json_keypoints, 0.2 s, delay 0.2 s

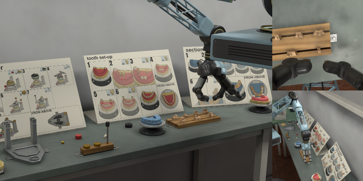R 430 -157 92, 0 -3 -100, -41 -91 3, 19, tips 0 -22 158, 30 122 159, 0 20 160, -30 122 159. Camera -631 1381 600, 68 -69 -25, -71 -70 1
{"arm": {"points": [430.3, -152.5, 212.2, 437.8, -139.1, 91.6, 422.1, -174.3, 92.9], "thumb": [0.0, -22.3, 158.1], "index": [30.3, 122.2, 159.2], "middle": [0.0, 19.5, 159.9], "ring": [-30.3, 122.2, 159.2]}}

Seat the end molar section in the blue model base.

{"arm": {"points": [429.8, -159.5, 207.1, 435.5, -142.5, 86.9, 422.4, -179.2, 87.4], "thumb": [0.0, -22.1, 158.3], "index": [30.3, 125.4, 156.2], "middle": [0.0, 19.7, 160.1], "ring": [-30.3, 125.4, 156.2]}}
